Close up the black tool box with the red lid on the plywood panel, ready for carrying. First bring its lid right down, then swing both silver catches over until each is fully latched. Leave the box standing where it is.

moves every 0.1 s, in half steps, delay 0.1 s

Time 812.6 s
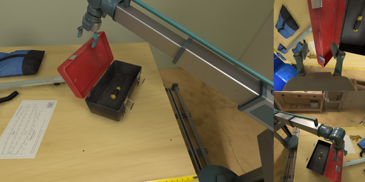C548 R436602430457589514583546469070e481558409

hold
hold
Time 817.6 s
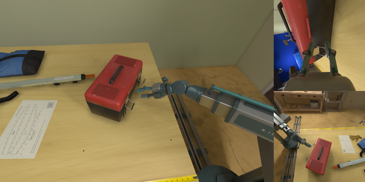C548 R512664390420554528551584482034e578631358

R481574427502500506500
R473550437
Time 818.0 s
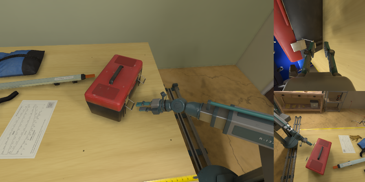C548 R509676377418550529547586483018e576641348

hold
hold
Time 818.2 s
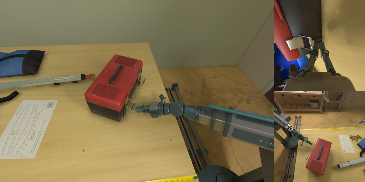C548 R509677376418550529547587483000e576641347

hold
hold
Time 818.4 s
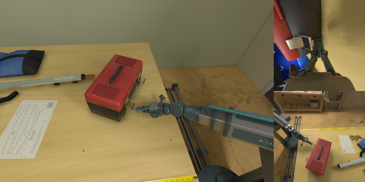C548 R509677376418550529547587483000e576641348

R484512507500500502500
R466520511502500504500
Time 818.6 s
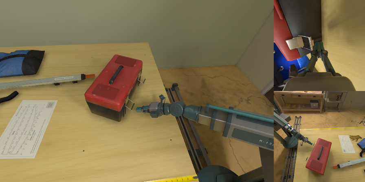C548 R508677376418550529547587483000e575641348

R453522516502500504500
R453514516502500504500
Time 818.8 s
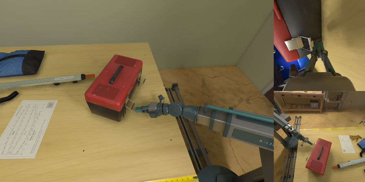C548 R505679377418549529546587484000e572644349

R472496509500500504500
R496478502
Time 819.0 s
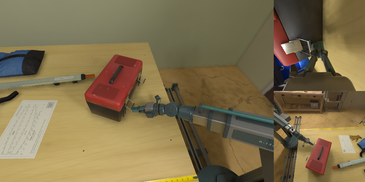C548 R501680379417548529545588484000e568645350

R520462493500500500500
R530450491500500496500
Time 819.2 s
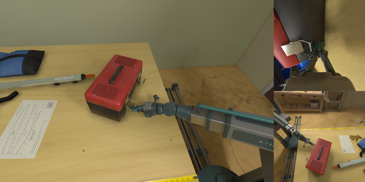C548 R501678378417547529545588484000e570643350

R526438491498500490500
R514432495493500484500
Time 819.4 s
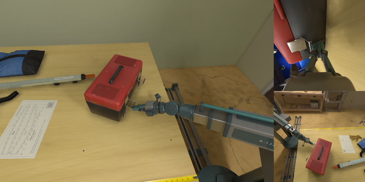C548 R504673378417549529546587484000e572638349

R500430500491500478500
R486434507491500476500
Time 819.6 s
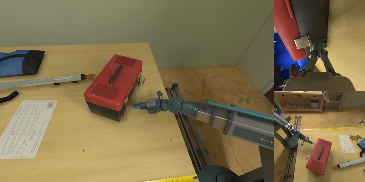C548 R505667377420554527550584482000e571630349

R476442509491500474500
R474448511491500474500
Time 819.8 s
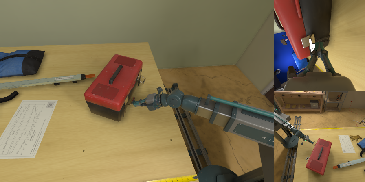C548 R504661378425560526557580480000e567622351

R488448504491500474500
R500446500491500474540
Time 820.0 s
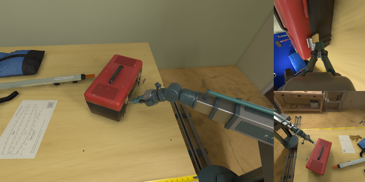C548 R501657379430567524563574478000e562616353

R490440502491500474540
R468440511491500474540
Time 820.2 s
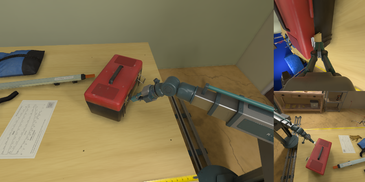C548 R502652378435573522569568476000e559609354

R453454516493500482540
R455474516498500490540
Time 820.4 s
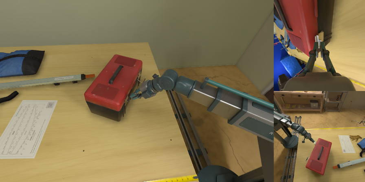C548 R498647380441578520574562474017e552602357

R472490509500500498540
R486496505500500500540
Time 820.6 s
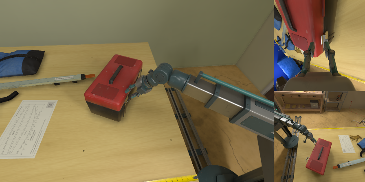C548 R494645381443580520576560473045e548601358

R498498502500500502538
R500500500
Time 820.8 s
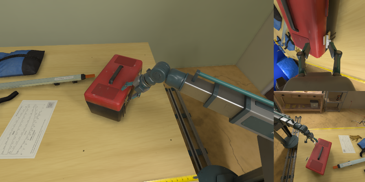C548 R494644381443580520576560473073e548601358

hold
R498502500
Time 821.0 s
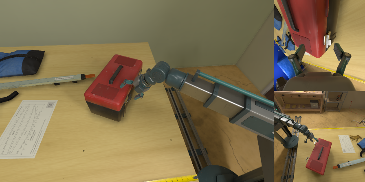C548 R494644381443580520575560473090e548601358

R490514504
R480526509
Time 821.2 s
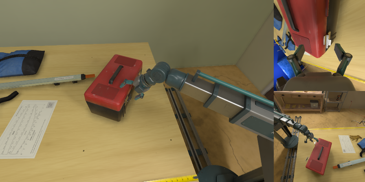C548 R493645381443580520575560473090e548601358

R474534511
R474534509
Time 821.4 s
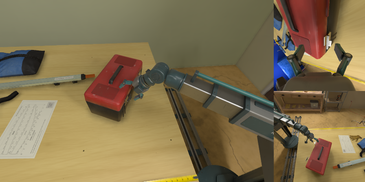C548 R491647382443580520575561474090e545604359

R482524505
R492512502
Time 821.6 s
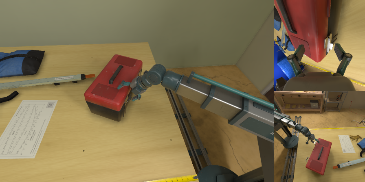C548 R489650383443580520575560474090e544606360

hold
R502500500500500498460
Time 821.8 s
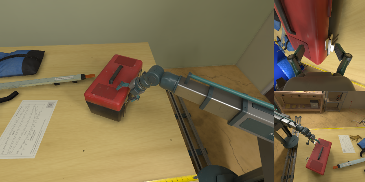C548 R489651383443580520575561474090e543607360

R500500500500500498460
R500500500500500500460
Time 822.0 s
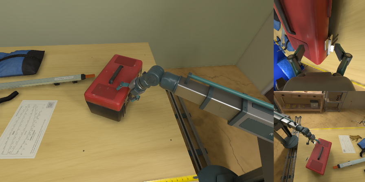C548 R489651383443580520575560473090e543606360

hold
R500500500500500500460
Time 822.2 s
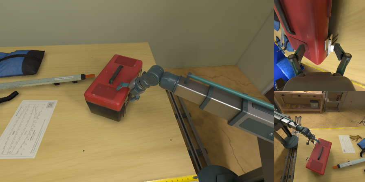C548 R489651383443580520575560473079e543606360

R498500500500500500469
R500504500
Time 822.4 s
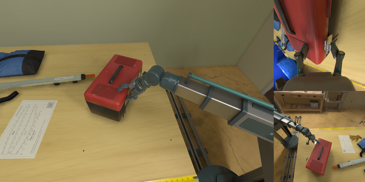C548 R488650383442579520575561474061e543606360

hold
R502508500498500496519
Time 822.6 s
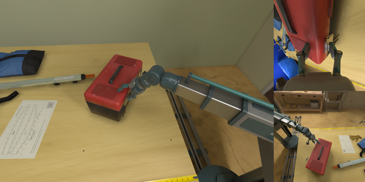C548 R489650383442579520574562474059e544606360

hold
hold
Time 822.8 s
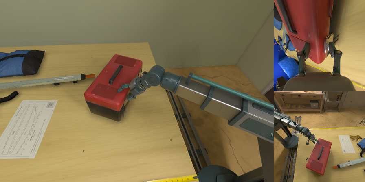C548 R489650383441578520574563474058e544607360

hold
hold
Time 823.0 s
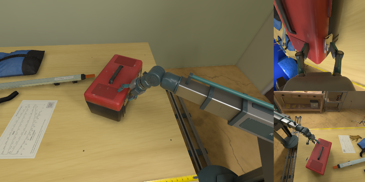C548 R489651383442579520575561474074e544607360

hold
hold
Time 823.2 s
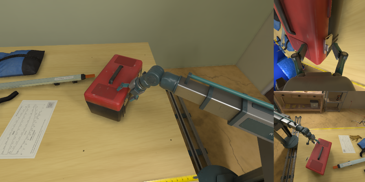C548 R489651383443580520575560474078e543606360

hold
R520486493
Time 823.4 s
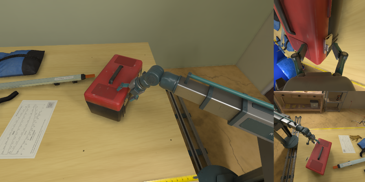C548 R489651383443580519575560473078e543606360

R540474488
R564472489502500506500
